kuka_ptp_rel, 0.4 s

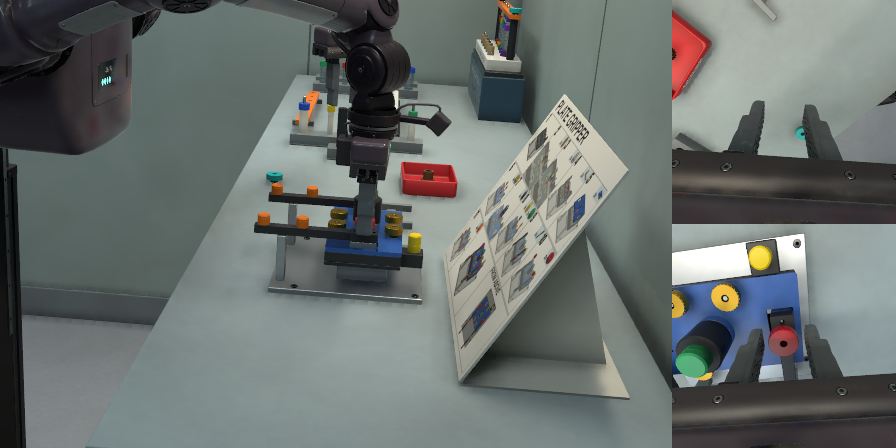R joints 116 23 -117 87 -75 24 149, 534 -121 102, 0 0 -100, 4 -100 0, 38. L joints 145 54 -133 110 -84 29 88, 441 304 182, 0 0 -100, -74 -67 0, 36. Torso joints 676. Base. Camera 653 -1411 525, -12 94 -32, 99 14 6

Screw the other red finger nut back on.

R: PTP_REL {A1 0.82, A2 -0.36, A3 -1.16, A4 0.36, A5 0.94, A6 0.75, A7 -10.91}
R: GRIP(32.7)
L: PTP_REL {A1 0.03, A2 0.04, A3 0.00, A4 0.05, A5 -0.01, A6 -0.01, A7 0.02}
